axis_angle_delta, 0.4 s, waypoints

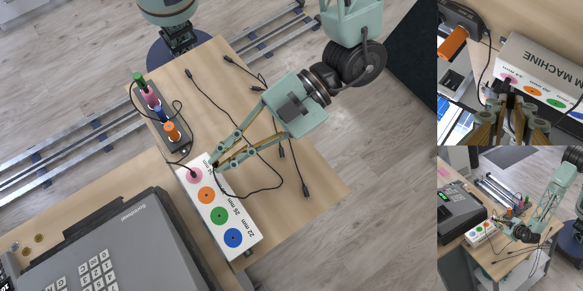R 888 -259 144, -2 -89 -45, 94 14 -32, 12. Camera 1031 -327 705, -30 14 -94, 54 84 -4

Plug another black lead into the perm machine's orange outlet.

position: 3.5 -3.9 -1.6; rotation: -0.70 -0.69 -0.15 24.0; gripper: 0.0
